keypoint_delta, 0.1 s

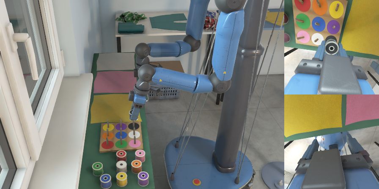R 0 866 1368, 0 100 0, -7 0 100, 94. L -42 848 1114, -26 96 -2, -6 1 100, 41. Base. Camera 1682, 0 55 83, 100 0 0

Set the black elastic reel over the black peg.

R500500500 L500505500500501495500501504 B500500500
